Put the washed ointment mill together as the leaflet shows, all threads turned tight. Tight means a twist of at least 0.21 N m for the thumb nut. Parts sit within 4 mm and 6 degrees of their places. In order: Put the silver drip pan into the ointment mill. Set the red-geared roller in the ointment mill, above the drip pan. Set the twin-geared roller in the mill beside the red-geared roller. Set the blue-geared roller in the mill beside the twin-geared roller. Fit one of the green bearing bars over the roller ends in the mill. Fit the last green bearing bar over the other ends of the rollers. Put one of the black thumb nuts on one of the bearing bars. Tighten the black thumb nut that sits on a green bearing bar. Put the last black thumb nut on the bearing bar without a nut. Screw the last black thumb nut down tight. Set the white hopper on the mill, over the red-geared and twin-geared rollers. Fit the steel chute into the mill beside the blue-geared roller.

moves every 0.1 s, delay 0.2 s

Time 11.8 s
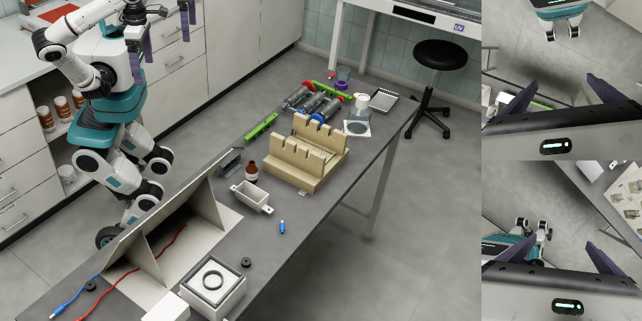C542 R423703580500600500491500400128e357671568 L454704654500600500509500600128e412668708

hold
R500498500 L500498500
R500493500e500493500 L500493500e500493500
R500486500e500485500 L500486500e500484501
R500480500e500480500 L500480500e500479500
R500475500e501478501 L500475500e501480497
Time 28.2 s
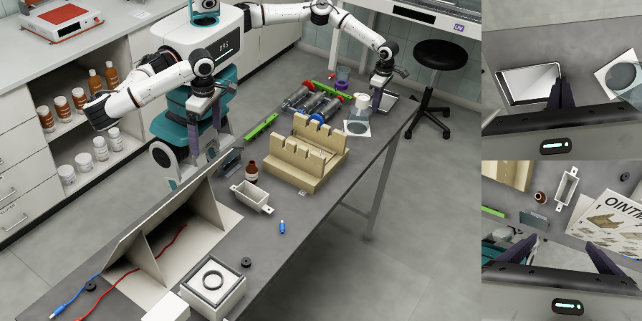C542 R474729525500600500457500410128e406690508 L637782636500600500442500418002e579695680

L499456500501501500500
L498445498
L494441495501502500500e494472499
L483447488500505500500e493470501
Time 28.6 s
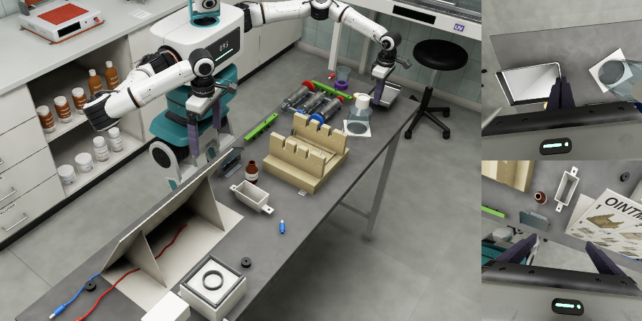C542 R474729525500600500457500410128e407690508 L637769636500600500442500418002e578690681

L471456480500509500500e492474505
L463466474501514500500
L459475471501517500500
L457483469500520501500
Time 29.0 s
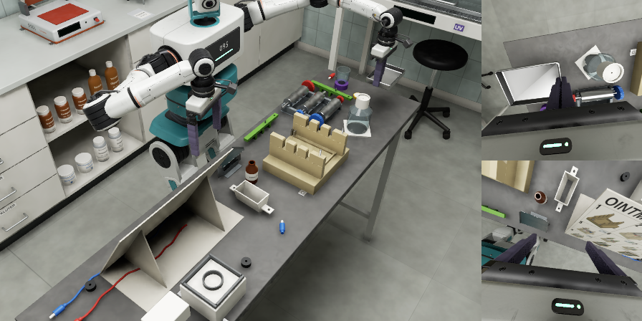C542 R474729525500600500457500410128e407690508 L630746631500600500436500423002e575678683

L458488469500522501500
L458491470500523501500
L458493471500523501500e496490490
L459494471500524501500
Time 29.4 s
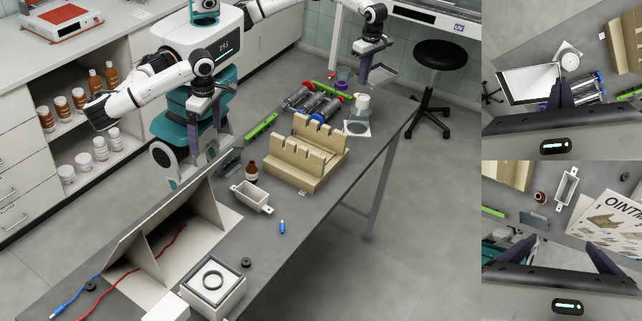C542 R474729525500600500457500410128e407690508 L612738618501600501416501445002e573672682

L460495471500525500500
L460495471500525500500
L460495471500525501500
L459495471500524501500
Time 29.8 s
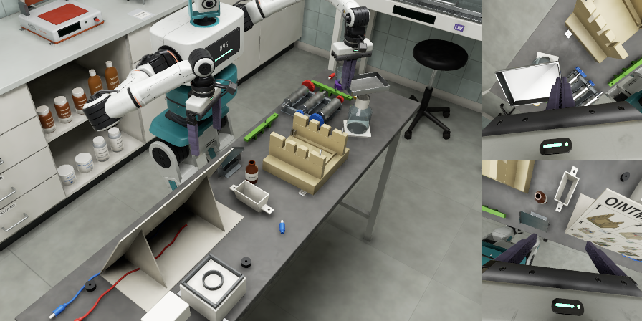C542 R474729525500600500457500410128e407690508 L593735605500600501402501479002e572668677

L459496471500524500500e494493477
L459496471499524500500e492493475
L458495470499523500500
L457497469500522500500
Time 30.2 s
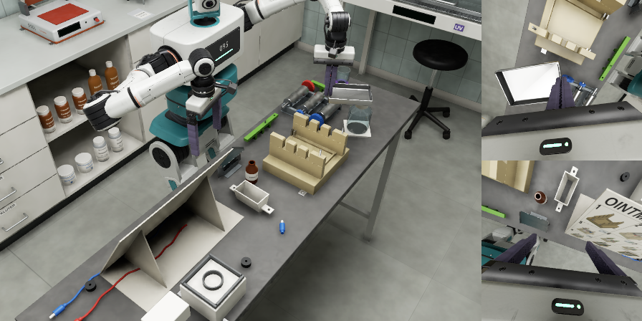C542 R474729525500600500457500410128e407690508 L575733593500600501401500517002e570666667

L456501469500520501500
L457509469500518501500
L460518471499515500500
L471531479499510500500e494509476
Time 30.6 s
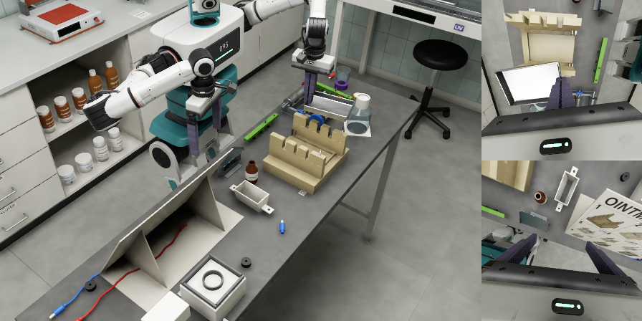C542 R474729525500600500457500410128e407690508 L556732580500600501413499548002e565665653

L484542489499505500500
L494546496
L499544499
L500532500
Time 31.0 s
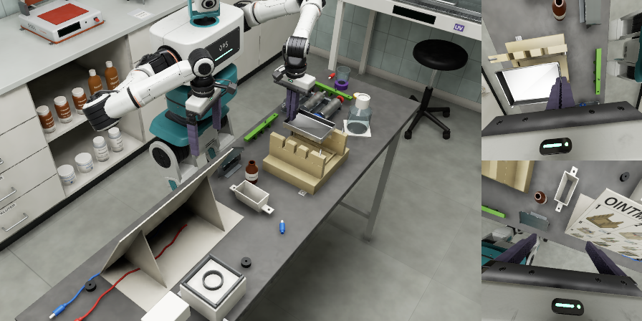C542 R474729525500600500457500410128e406690508 L543745570500600501422499562002e562669642

L500520500
L501511500
L500508500
L500505500
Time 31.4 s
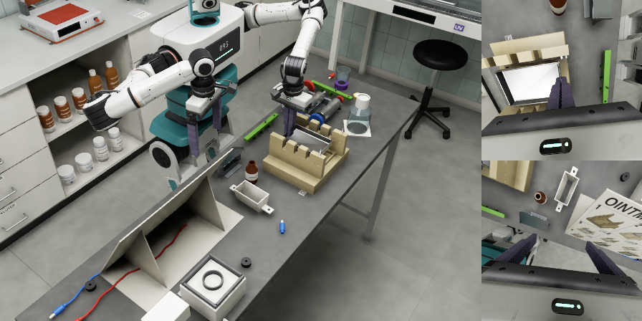C542 R474729525500600500457500410128e406690508 L543759570500600500422500562002e564676640

L500502500
hold
hold
L501500500
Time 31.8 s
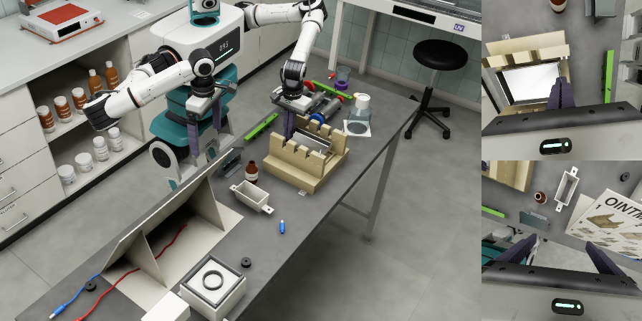C542 R474729525500600500457500410128e406690508 L543762570500600500422500562002e565677640

L503502499
L503504499
L502504500
L501504500
L501505500
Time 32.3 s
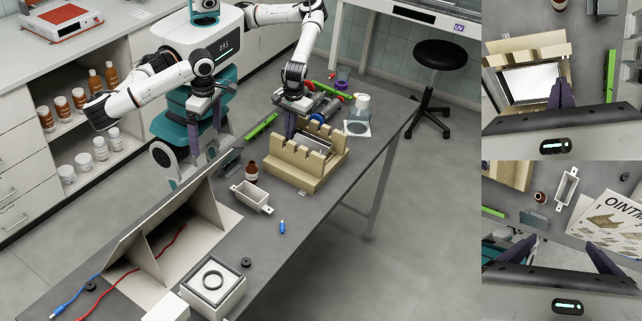C542 R474729525500600500457500410128e406690508 L544763570500600500422500562002e565678640

L500505499
L500505499
L500505500499500499500
L500505500
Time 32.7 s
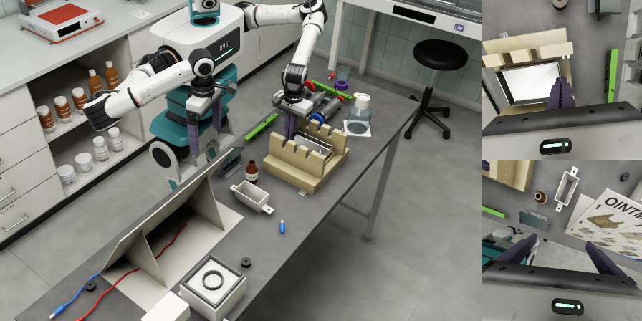C542 R474729525500600500457500410128e406690508 L544766570500600501422499562002e565679639

L500505500
L500505500
L500505500
L500505500
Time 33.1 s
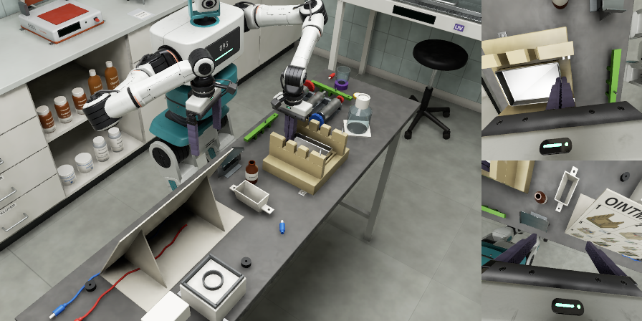C542 R474729525500600500457500410128e406690508 L544768570500600500422500562002e565680639

L500504500
L500503500
L500502500
L500501500
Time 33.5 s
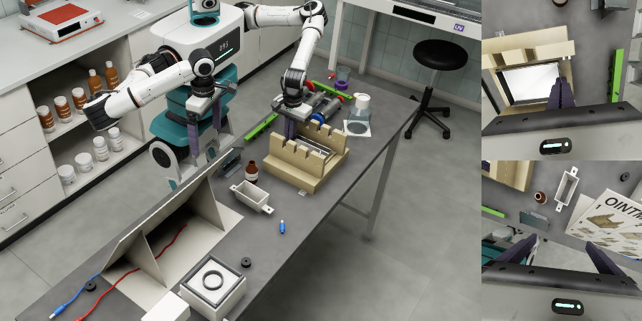C542 R474729525500600500457500410128e406690508 L544770570500600500422500562002e565681639

hold
hold
L500501500500500500514
hold
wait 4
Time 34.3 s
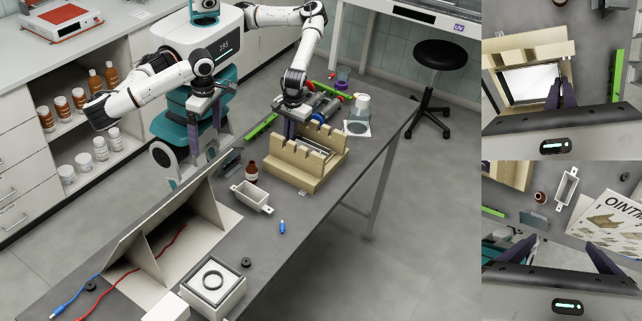C542 R474729525500600500457500410128e406690508 L544770570500600500422500562016e565682639

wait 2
L500493500
L500482500
L500467501e496482504
L501456504500500500540e496476510
